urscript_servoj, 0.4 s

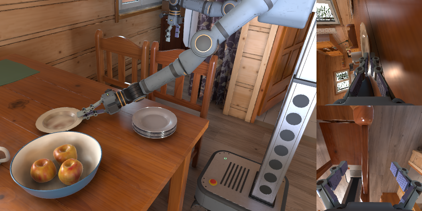R joints 49 0 47 0 -96 0, 641 -216 139, 0 0 -100, 0 -100 0, 106. L joints 33 19 17 -100 -31 44, 603 591 30, 60 74 -31, -19 -24 -95, 4. Torso joints 767. Camera -33 1162 574, 41 -76 -51, -86 -50 6
servoj([0.8514, -0.0003, 0.8232, -0.0013, -1.6731, 0.0001]) # right
rq_move(0) # right
servoj([0.5706, 0.3393, 0.2973, -1.7449, -0.5359, 0.7658]) # left
rq_move(246) # left
set_torso([0.767])

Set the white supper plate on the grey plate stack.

servoj([0.8479, 0.0004, 0.8302, -0.0004, -1.6758, -0.0004]) # right
servoj([0.3239, 0.3251, 0.7833, -1.2857, -0.6557, 0.3061]) # left
rq_move(255) # left
